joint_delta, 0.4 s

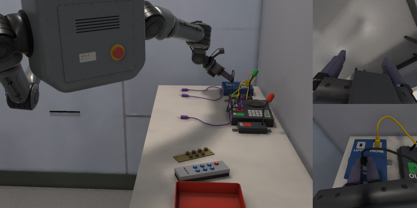R joints 28 72 -36 41 -53 -57 -27, 268 -917 862, -35 -72 -60, -90 43 0, 15. L joints 36 -16 -33 75 17 -114 20, 531 -54 900, 0 0 -100, 0 -100 0, 94. Torso joints 396. Base. Camera -1034 486 1416, 76 -55 -35, -59 -81 -1

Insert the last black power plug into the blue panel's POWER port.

R505495499489510508488493 B500500500
